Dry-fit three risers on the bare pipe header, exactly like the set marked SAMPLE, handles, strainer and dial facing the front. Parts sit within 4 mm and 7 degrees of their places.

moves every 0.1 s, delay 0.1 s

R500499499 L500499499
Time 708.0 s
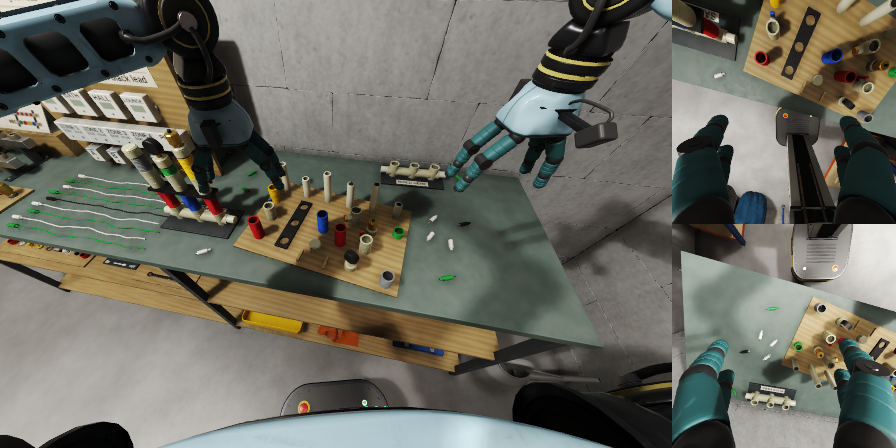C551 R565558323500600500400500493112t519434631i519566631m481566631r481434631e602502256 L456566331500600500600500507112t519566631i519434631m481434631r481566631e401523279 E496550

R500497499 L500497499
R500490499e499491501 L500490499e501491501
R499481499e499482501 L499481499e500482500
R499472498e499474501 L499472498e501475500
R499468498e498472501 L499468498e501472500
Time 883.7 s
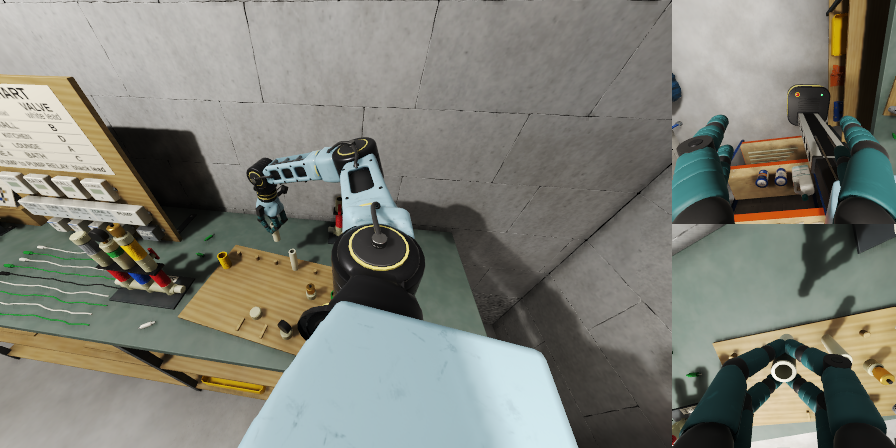C543 R445637393494600506588508453000t519496631i519507631m481506631r481495631e511557355 L424567182500600500527500596112t519566631i519434631m481434631r481566631e446540114 E426543

R562469514499507499500
R563469514499507499500
R563468515500507499500
R562467515500508500500e539504485
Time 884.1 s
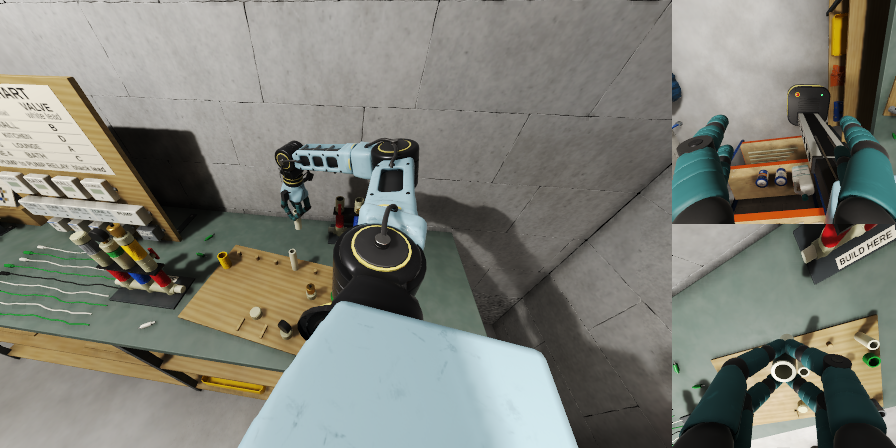C543 R468625399495600505583507445000t519496631i519507631m481506631r481495631e530556352 L424567182500600500527500596112t519566631i519434631m481434631r481566631e446540114 E426543

R561468515500508500500e536506484
R561469515499508500500
R563471514499507499500
R564472515499507499500
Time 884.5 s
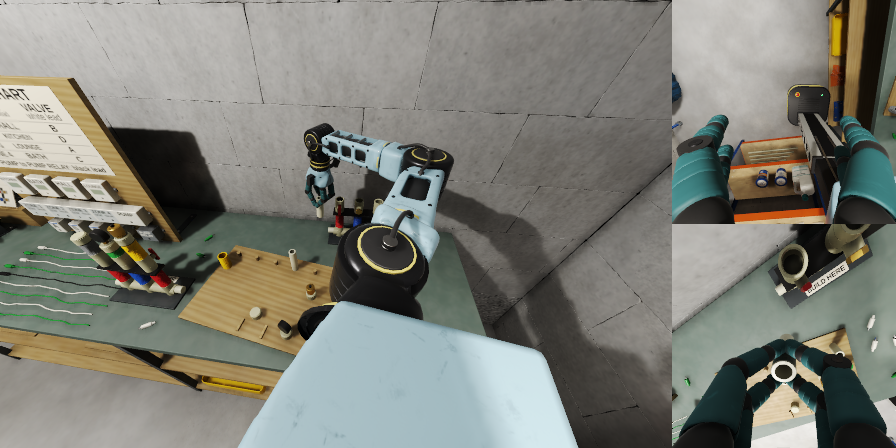C543 R488615405494600506578508437000t519496631i519507631m481506631r481495631e543558347 L424567182500600500527500596112t519566631i519434631m481434631r481566631e445540114 E426543

R565473515500508499500
R565475516500508499500e517502488
R566478516500508499500
R566480516499508500500
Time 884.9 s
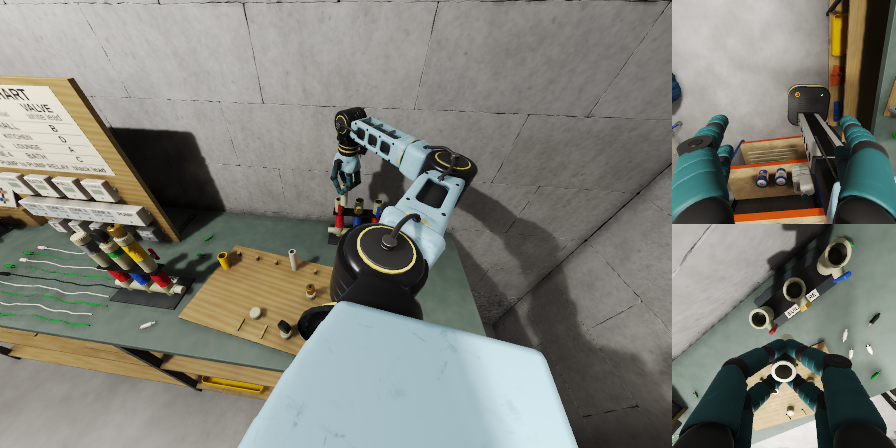C543 R509606410495600506572507431000t519496631i519507631m481506631r481495631e550558342 L424567182500600500527500596112t519566631i519434631m481434631r481566631e445540114 E426543

R566483516499508500500
R564487515500508499500
R553498512500506499500
R538509508500505499500
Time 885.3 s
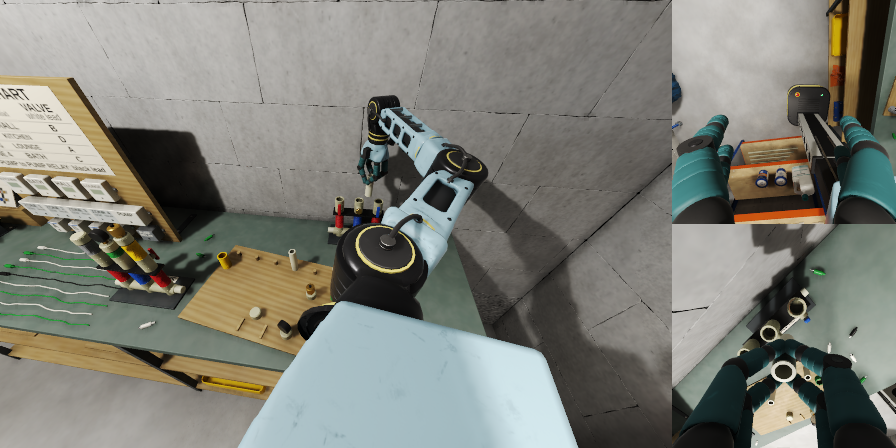C543 R531601416496600505565507424000t519496631i519507631m481506631r481495631e553557340 L424567182500600500527500596112t519566631i519434631m481434631r481566631e445540114 E426543

R521511504
hold
R503502500
R501499499
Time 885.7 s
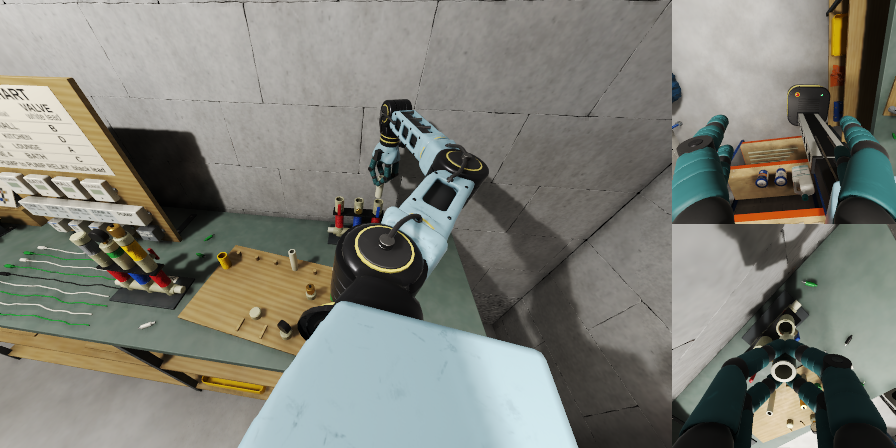C543 R538604417496600505563506422000t519496631i519507631m481506631r481495631e553557340 L424567182500600500527500596112t519566631i519434631m481434631r481566631e445540114 E426543

hold
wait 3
R499499499e499505500
Re499505500
hold
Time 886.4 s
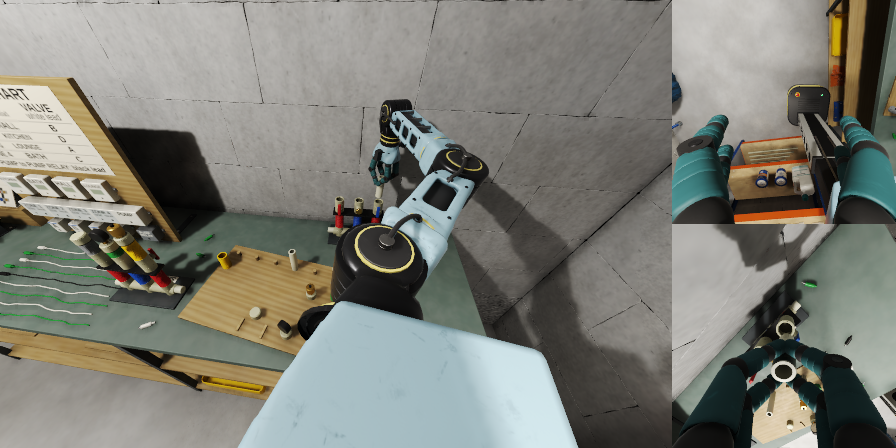C543 R539604418496600505563506422000t519496631i519507631m481506631r481495631e553557340 L424567182500600500527500596112t519566631i519434631m481434631r481566631e445540114 E426543

hold
hold
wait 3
R503505502
R506510506
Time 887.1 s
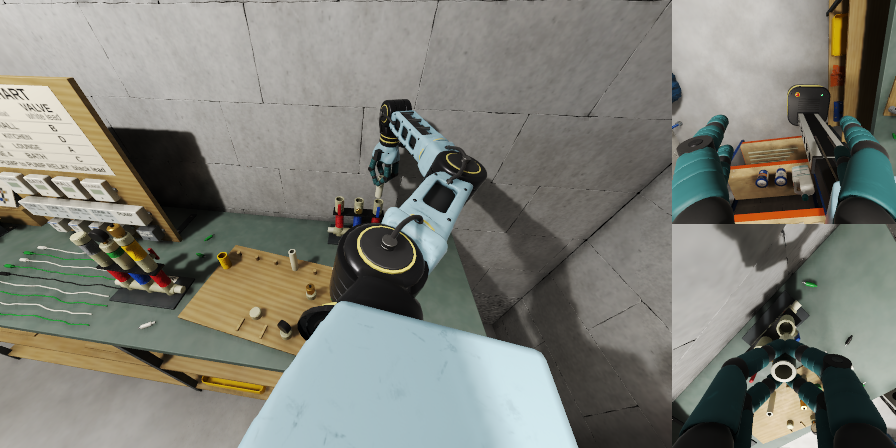C543 R538604418496600505563506422000t519496631i519507631m481506631r481495631e553558340 L424567182500600500527500596112t519566631i519434631m481434631r481566631e445540114 E426543

R506513506
R504512504
R502511501
R501510499
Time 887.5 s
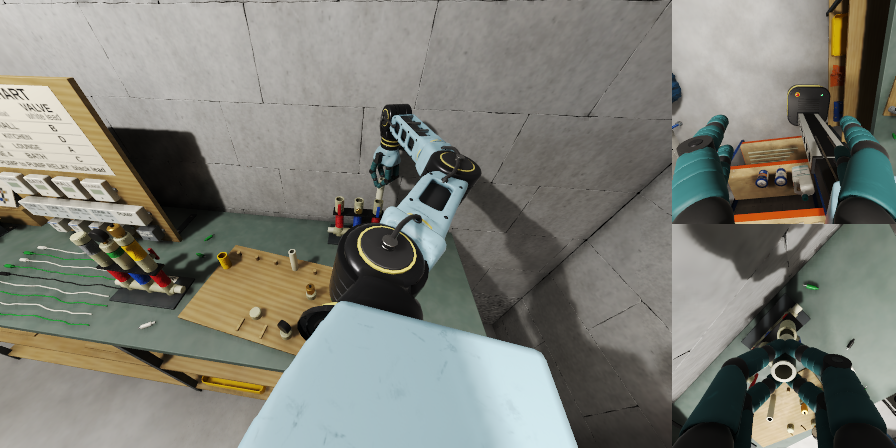C543 R540608420496600505563506422000t519496631i519507631m481506631r481495631e551558341 L424567182500600500527500596112t519566631i519434631m481434631r481566631e445540114 E426543

R501510498
R501511498
R500513499
R500514499
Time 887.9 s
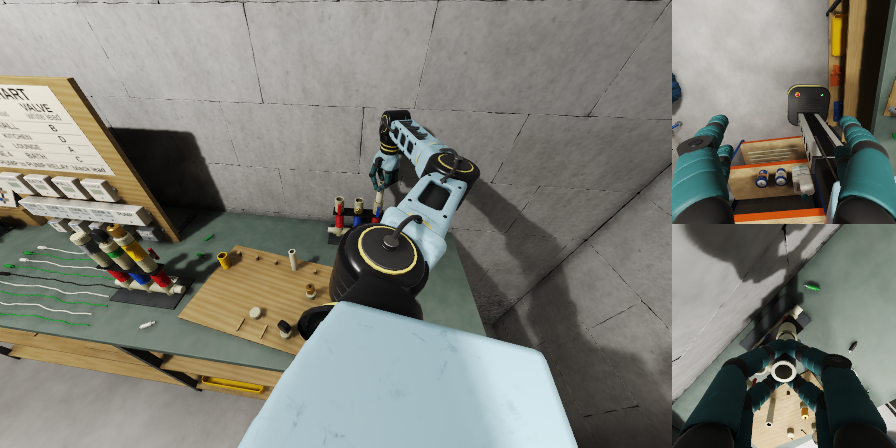C543 R540612420497600505563506422000t519496631i519507631m481506631r481495631e551559341 L424567182500600500527500596112t519566631i519434631m481434631r481566631e445540114 E426543

R500510499
hold
hold
hold
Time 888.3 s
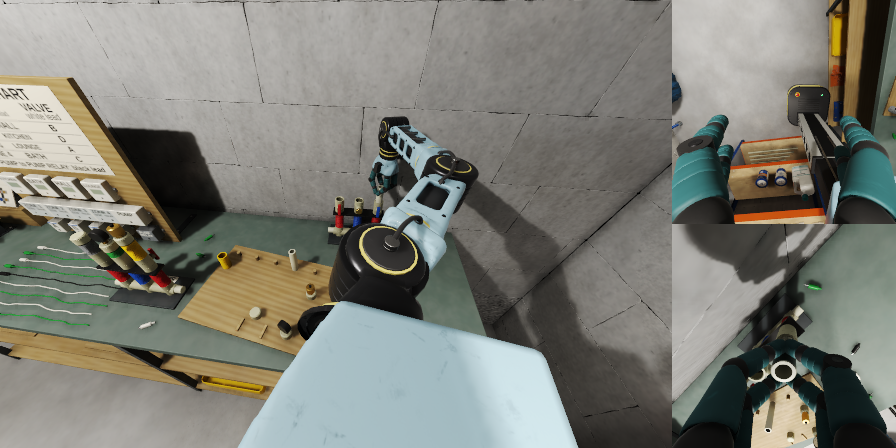C543 R540616420497600505563506422000t519496631i519507631m481506631r481495631e551560341 L424567182500600500527500596112t519566631i519434631m481434631r481566631e445540114 E426543

Ri500485492r500515492
Rt500505497i500491495m500491495r500509495
Rt500495499i500501498m500502498r500498498
Rt500489500i500509500m500510500r500490500
Rt500489500m500510500r500490500
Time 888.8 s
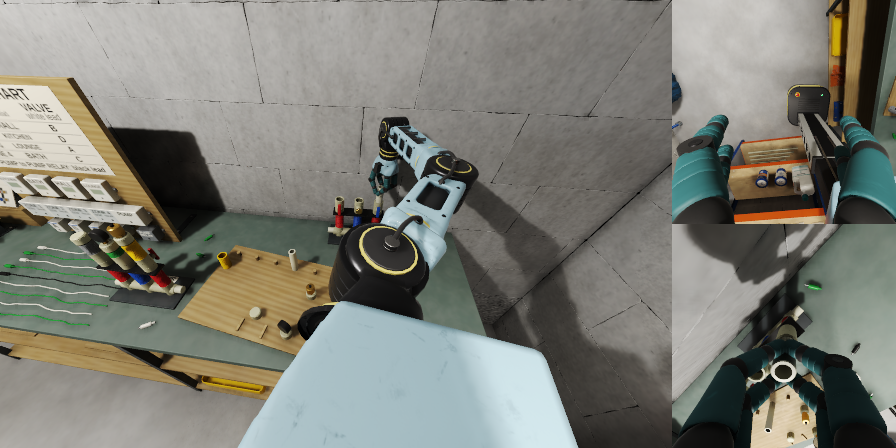C543 R540616420496600505563506422000t519495631i519507630m481506631r481494631e551560341 L424567182500600500527500596112t519566631i519434631m481434631r481566631e445540114 E426543

Ri500508501
hold
Rm500502500r500498500
R500500499
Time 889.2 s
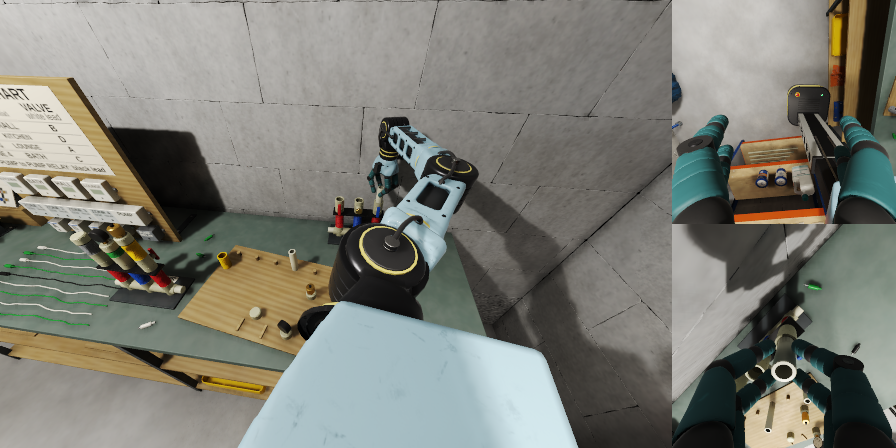C543 R540616420496600505563506422016t519484631i519516631m481516631r481485631e551560341 L424567182500600500527500596112t519566631i519434631m481434631r481566631e445540114 E426543

hold
hold
hold
R501484498
R499470497t500494500i500507500m500506500r500493500
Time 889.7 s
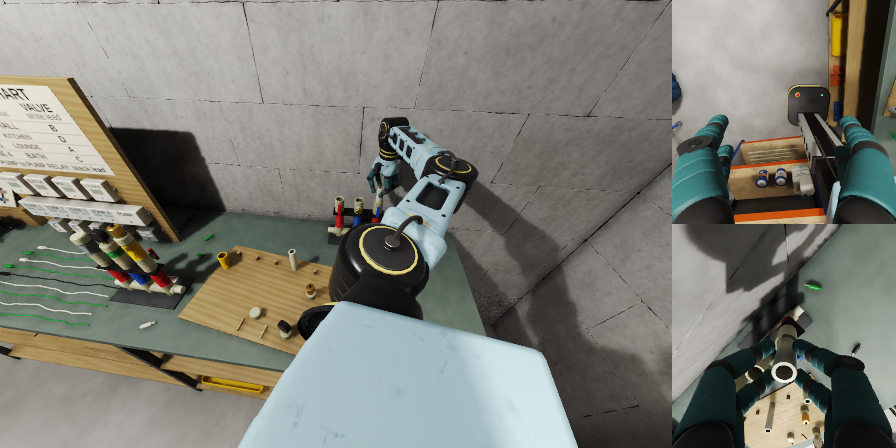C543 R540616420496600505563506422017t519484631i519516631m481516631r481484631e551560341 L424567182500600500527500596112t519566631i519434631m481434631r481566631e445540114 E426543

R491466488500500499500t500493500m500507500
R481474478e514499489
R472496467499501499500m500503500
R466517460
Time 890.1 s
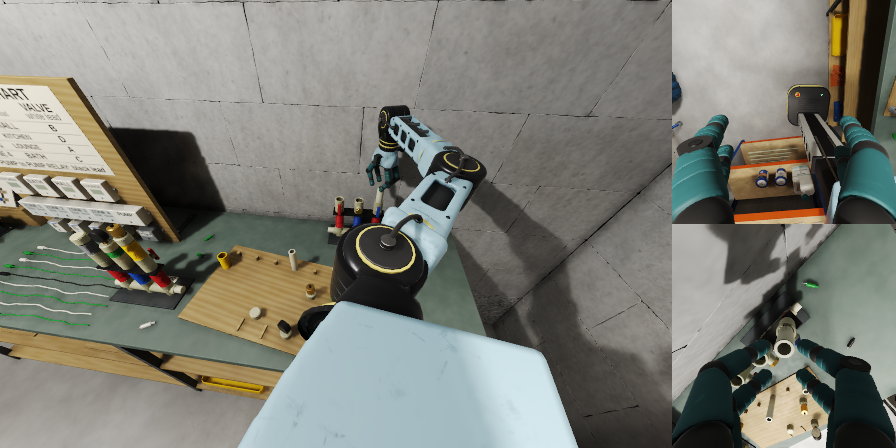C543 R537607417497600505563506422029t519477631i519522631m481522631r481478631e554558339 L424567182500600500527500596112t519566631i519434631m481434631r481566631e445540114 E426543

R463533456498501500500
R461539454e516512482
R462541454497500500500e512512485
R463542453e509511488
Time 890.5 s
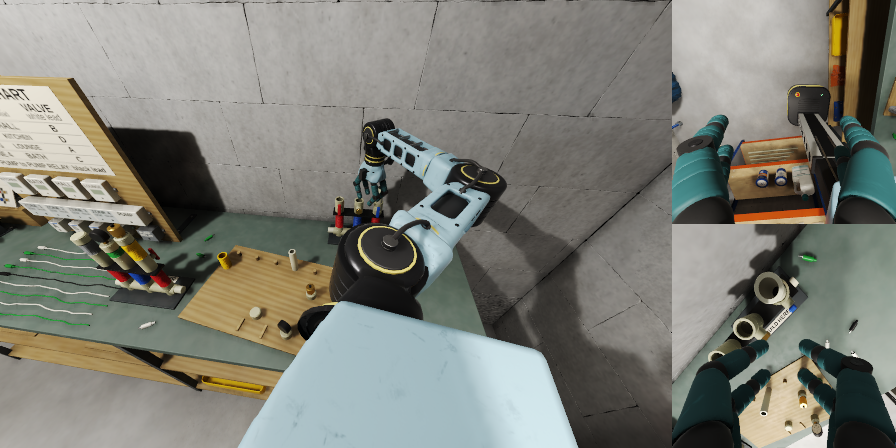C543 R526615404499600504562504422030t519477631i519523631m481523631r481477631e560561333 L424567182500600500527500596112t519566631i519434631m481434631r481566631e445540114 E426543

R464542452497501500500e507509490
R465542451e505509492
R467541451
R468541450498501500500
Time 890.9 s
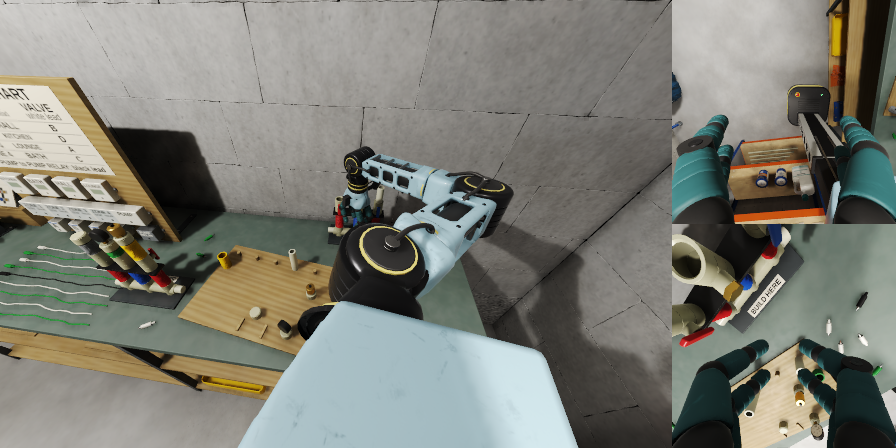C543 R514629389499600503561502421030t519477631i519523631m481523631r481477631e563564330 L424567182500600500527500596112t519566631i519434631m481434631r481566631e445540114 E426543

R470542450e498505501
R472543452e495507504
R478541462498500501500e493508506
R485536474e492508507
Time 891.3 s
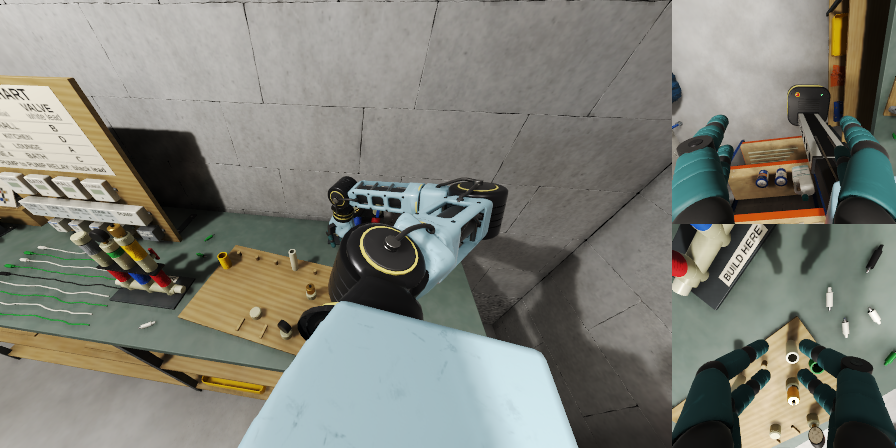C543 R503644373500600501561501420030t519477631i519523631m481523631r481477631e563566330 L424567182500600500527500596112t519566631i519434631m481434631r481566631e445540114 E426543

R493524486e494503506
Re497502503
R500504498
hold
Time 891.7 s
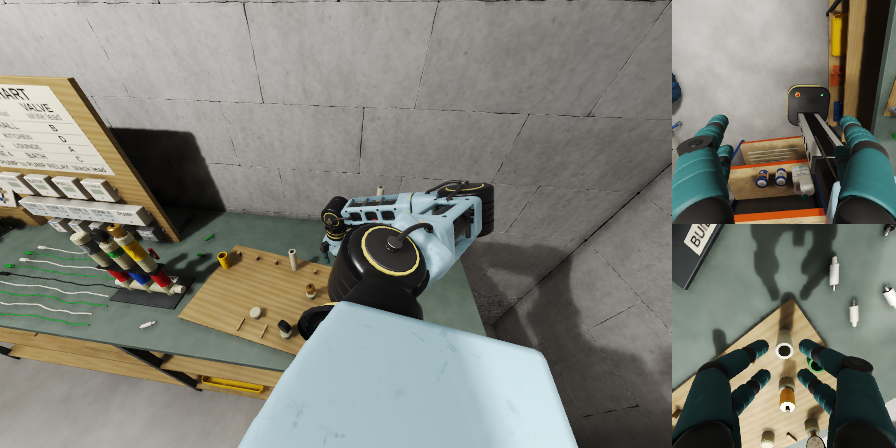C543 R500653366500600500561500421030t519477631i519523631m481523631r481477631e561567332 L424567182500600500527500596112t519566631i519434631m481434631r481566631e445540114 E426543

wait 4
R501500500
hold
hold
hold
R500508499t500504500i500495500m500495500r500505500
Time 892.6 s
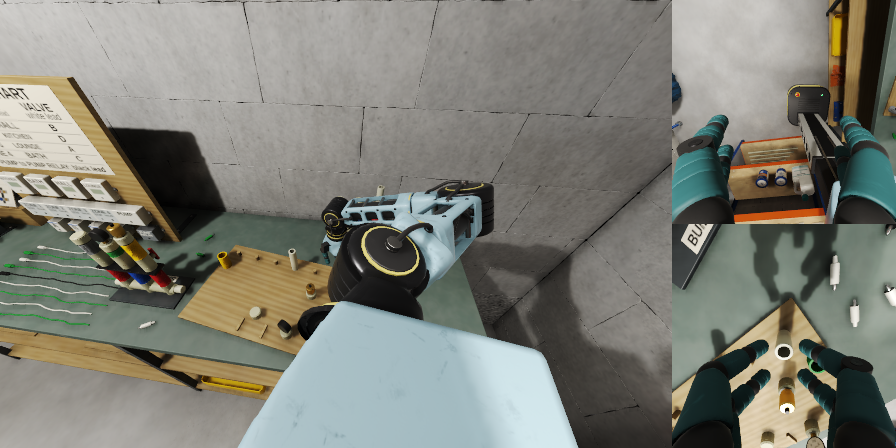C543 R500654366499600500561500421030t519477631i519523631m481523631r481477631e560567332 L424567182500600500527500596112t519566631i519434631m481434631r481566631e445540114 E426543

R500516499501500499500
R500522499t500504500i500495500m500495500
R500522499t500501500i500498500m500498500e493504506
R500515499t500504499i500493498m500493498r500507498e495505503
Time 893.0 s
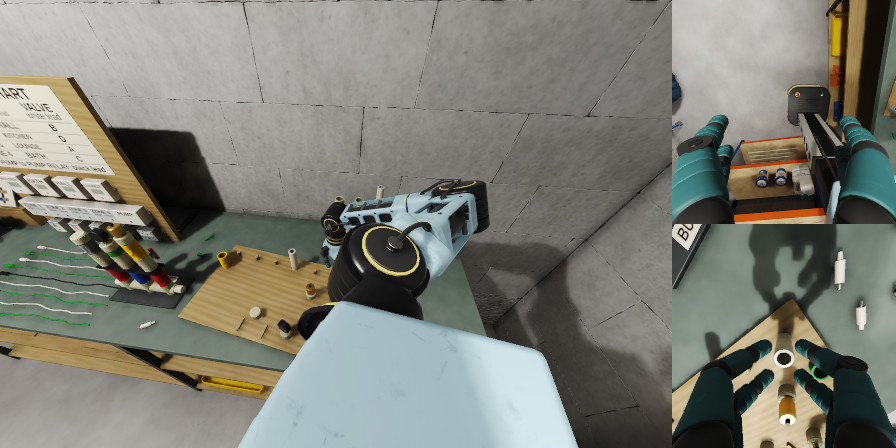C543 R499659366500600500561500421022t519481631i519519631m481518631r481481631e559568334 L424567182500600500527500596112t519566631i519434631m481434631r481566631e445540114 E426543

Rt500501499i500497499m500497499r500503499
R501502499t500505498i500492497m500492497r500508497
Rt500500501i500500501m500500501r500500501
Rt500503500i500495499m500495499r500504499
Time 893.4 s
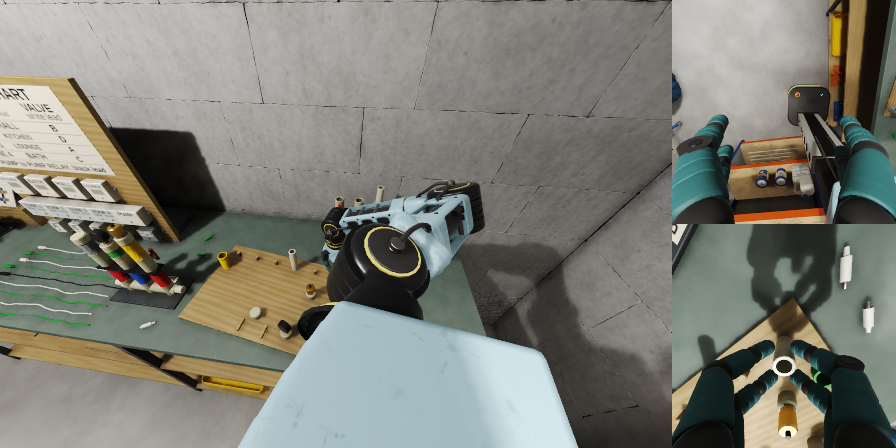C543 R499662366500600500561500421013t519484629i519513629m481513629r481487629e558569334 L424567182500600500527500596112t519566631i519434631m481434631r481566631e445540114 E426543

Rt500501502i500499502m500499502r500500502
Rt500503501i500498501m500498501r500502501
Rt500503500i500498501m500498501
Rt500505500i500496501m500496501r500503501
Rt500505500i500496500m500496500r500504500
Rt500504500i500495500m500495500r500504500
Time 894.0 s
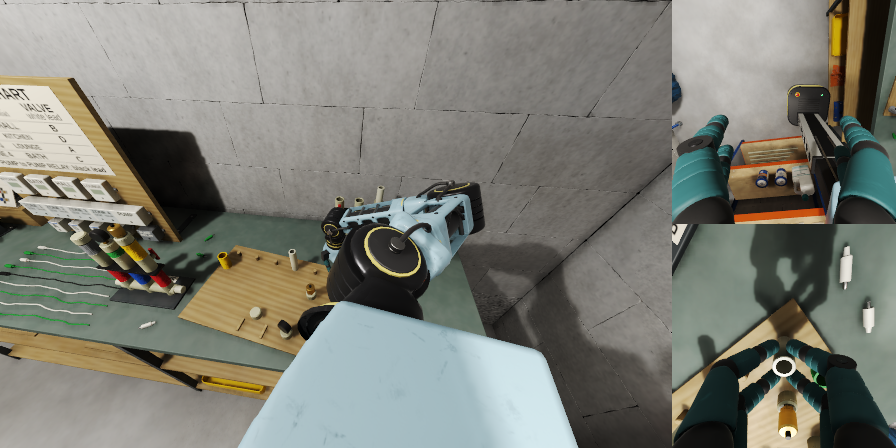C543 R499662366500600500561500421005t519489631i519509631m481509631r481489631e558569334 L424567182500600500527500596112t519566631i519434631m481434631r481566631e445540114 E426543

Rt500505500i500495500m500495500r500505500
Rt500505500r500504500
R500498499t500502499i500497499m500497499r500503499
R500488499t500507497i500489495m500489495r500510495
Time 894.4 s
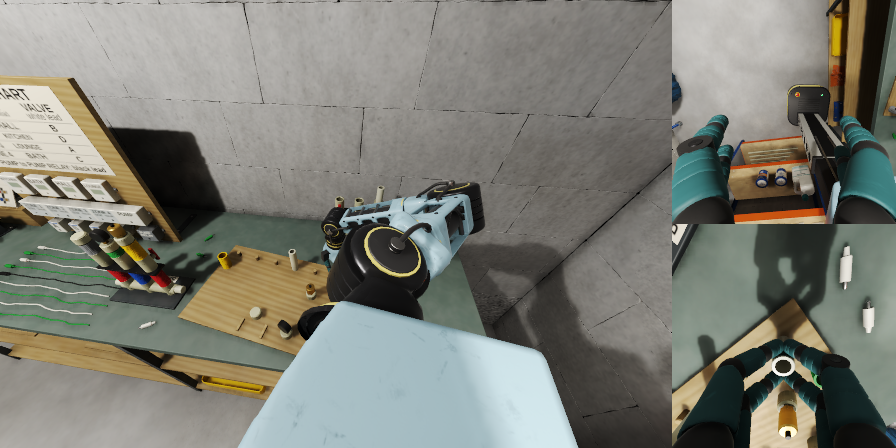C543 R499662366500600500561500421000t519493632i519507632m481506632r481492632e558569334 L424567182500600500527500596112t519566631i519434631m481434631r481566631e445540114 E426543

R501477499t500511495i500483491m500483491r500516492
R501470499t500512495i500482491m500482491r500518492
R501469499t500511495r500517492e508497492
R501478499e506498494
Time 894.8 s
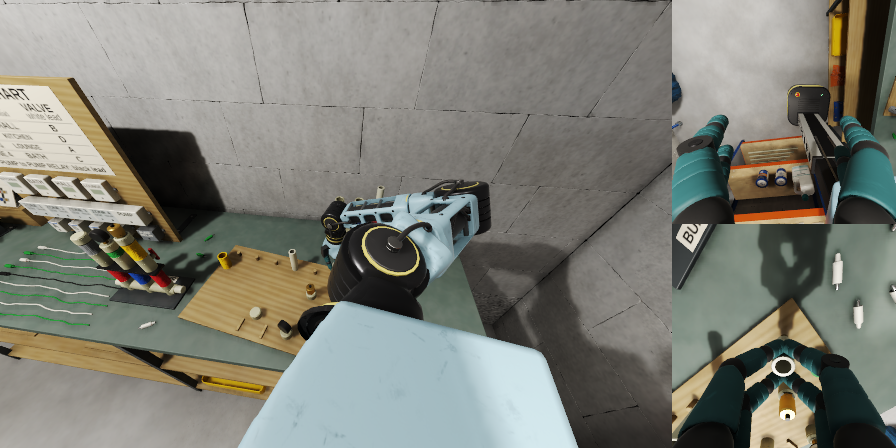C543 R499656366500600501561500420000t519494631i519505631m481504631r481493631e560567333 L424567182500600500527500596112t519566631i519434631m481434631r481566631e445540114 E426543

hold
hold
R500499500
hold
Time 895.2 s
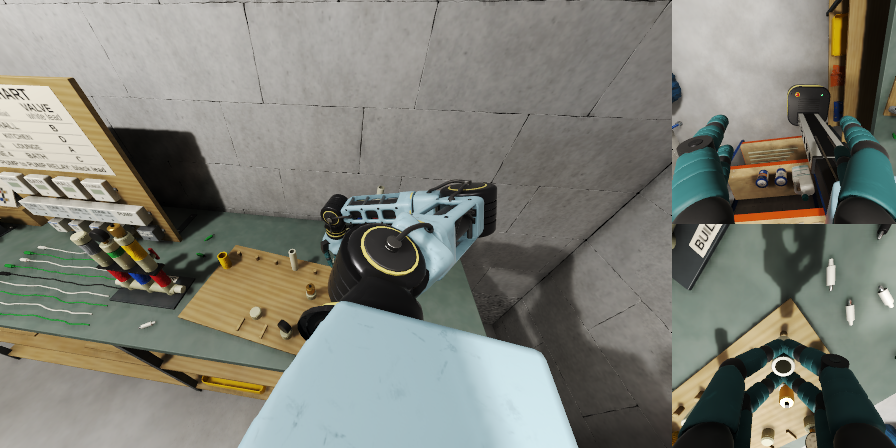C543 R499651366500600501561500421000t519494631i519505631m481504631r481494631e561567331 L424567182500600500527500596112t519566631i519434631m481434631r481566631e445540114 E426543

hold
R505489511500502500500
R509478523500503500500
R514466537500505500500e500499500
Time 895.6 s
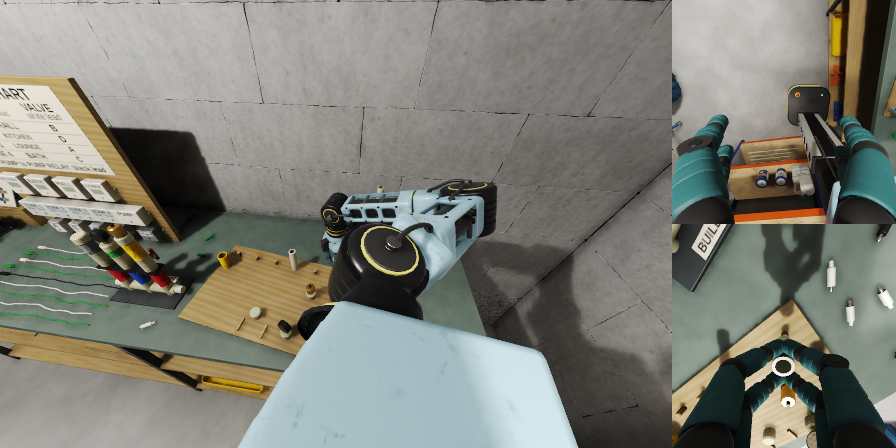C543 R500649368500600500560500420000t519494631i519505631m481504631r481494631e561567331 L424567182500600500527500596112t519566631i519434631m481434631r481566631e445540114 E426543

R517459545500506500500e499497502
R519455549500506501500e496498505
R519453551500506500500e492495510
R519453552500506500500e488493514
